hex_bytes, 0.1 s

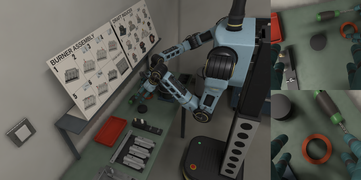R -24 804 1019, -42 88 -25, -51 0 86, 91, tips 19 -54 131, 19 53 131, -19 54 131, -19 -54 131. L -29 691 835, -38 87 33, 65 -1 76, 112, tips 19 66 131, 19 -66 131, -19 -66 131, -19 65 131. Base. Camera 876, -8 62 78, 99 13 0

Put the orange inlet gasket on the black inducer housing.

7F680680A8077FA7ED2EE800800800800800800800800800800800800800800800800800800000800800800800800800800800800800800800800800800
